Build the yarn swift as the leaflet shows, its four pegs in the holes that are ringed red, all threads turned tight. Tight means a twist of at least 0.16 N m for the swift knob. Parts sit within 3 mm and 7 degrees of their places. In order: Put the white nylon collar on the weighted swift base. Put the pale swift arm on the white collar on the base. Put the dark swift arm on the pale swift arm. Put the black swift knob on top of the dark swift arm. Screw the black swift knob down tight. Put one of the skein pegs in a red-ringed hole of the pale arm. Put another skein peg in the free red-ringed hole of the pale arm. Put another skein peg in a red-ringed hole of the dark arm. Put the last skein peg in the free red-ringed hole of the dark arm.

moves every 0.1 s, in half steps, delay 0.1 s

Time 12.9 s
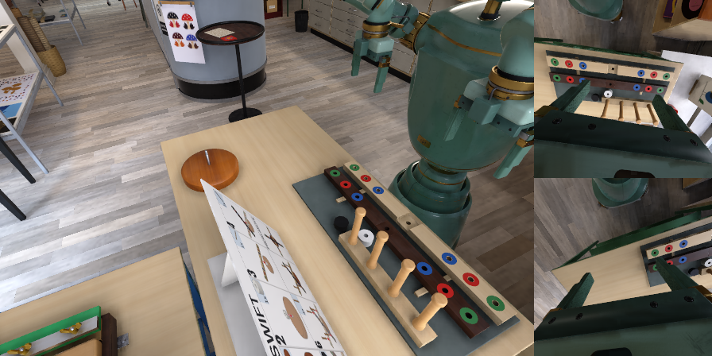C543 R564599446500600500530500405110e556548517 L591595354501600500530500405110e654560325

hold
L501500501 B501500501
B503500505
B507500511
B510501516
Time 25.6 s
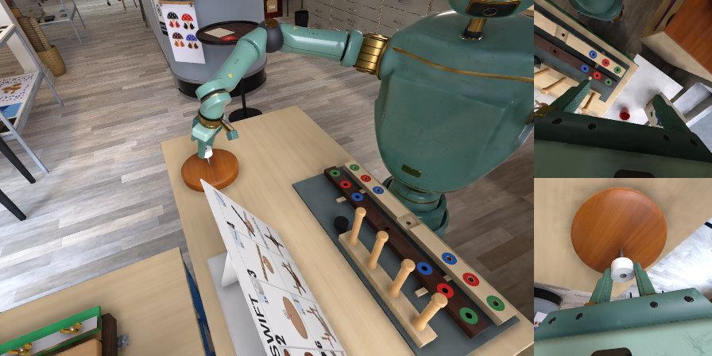C543 R441641425468594514461500408037e496573476 L612595309501600500569500427110e681560311

R501510501
R500510500
R500510500
R501510501
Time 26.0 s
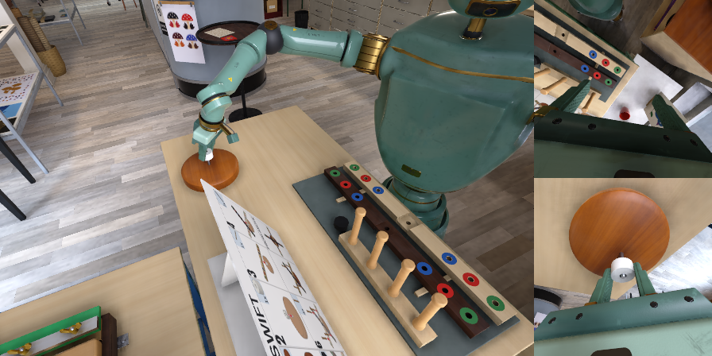C543 R441644425468594514461500408037e496574476 L612595310501600500569500427110e681560311

R501510501
R501510501
R500510500
R500510500
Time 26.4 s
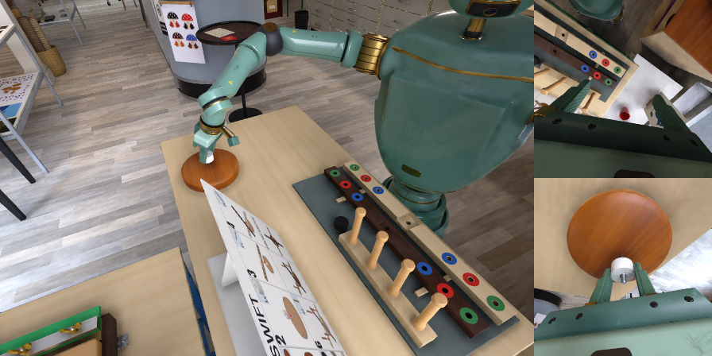C543 R441646425468594514461500408037e496575476 L612595310501600500569500427110e681560311

R500510500
R501510501
R501510501
R501510501
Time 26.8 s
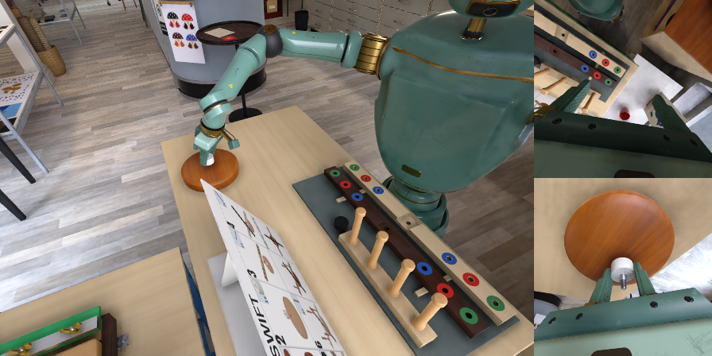C543 R441649425468594514461500408037e495576476 L612595309501600500569500427110e681560311

R500510500
R500510500
R500508500
hold
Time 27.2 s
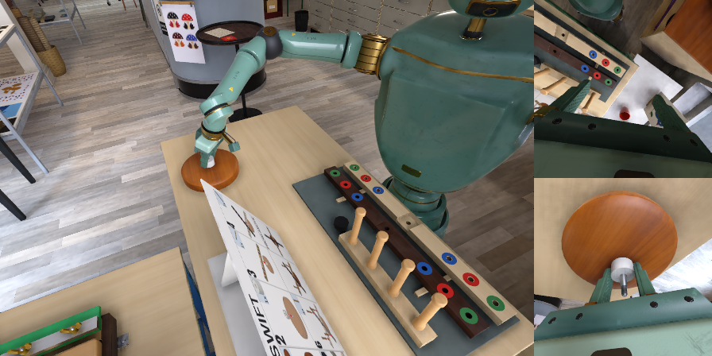C543 R441651425468594514461500408037e495577475 L612595309501600500569500427110e681560311

hold
hold
R500500500
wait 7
R500500500500500500515
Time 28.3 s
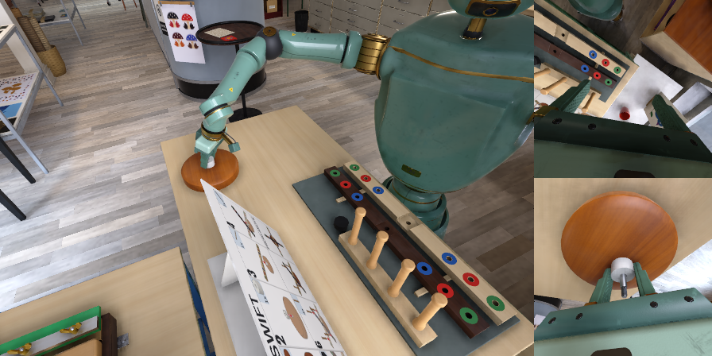C543 R441651425468594514461500408037e495577475 L612595310501600500569500427110e681560311

hold
hold
R501498501
R501492501
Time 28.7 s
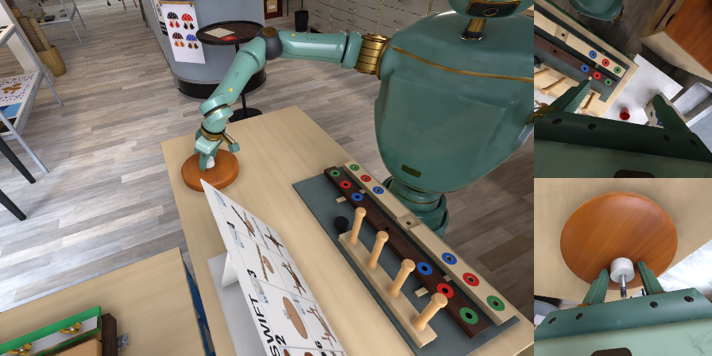C543 R441651425468594514461500408052e495577475 L612595309501600500569500427110e681560311

R501466501
R504440498
R517424494499506499500
R535424486498512496503
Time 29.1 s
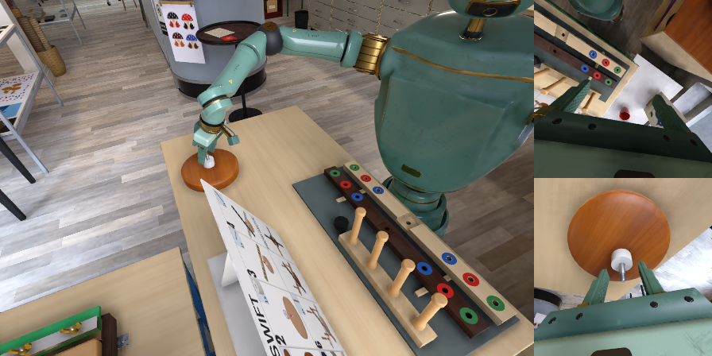C543 R442641425469594514460500408052e496572477 L612595310501600500569500427110e681560311

R565448473498516493500
R590474461497516492500
R602490458497516492500
R602496458495516493500
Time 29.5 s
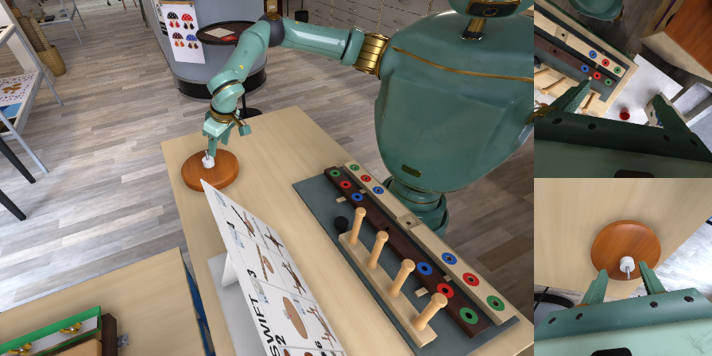C543 R459633418475596515450500413055e497567476 L612595309501600500569500427110e681560311

R604500457495516493500
R604504457495516493500
R604506457498516493500
R604506457498514493500
